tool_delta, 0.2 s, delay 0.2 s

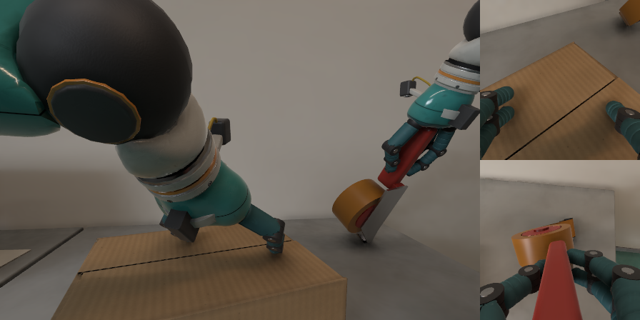R 294 48 426, -13 84 53, 97 -2 26, 16, tips 0 -17 145, 12 14 146, -12 17 146. L -13 122 288, 20 66 72, 94 7 -33, 98, tips 0 58 146, 12 -57 147, -12 -57 147. Base. Camera 246, 0 9 100, 100 0 0

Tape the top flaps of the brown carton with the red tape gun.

R548499470500477500485t500532481i500477489m500474488 L494500505501498500503t500502500i500500500m500499500 B500500500
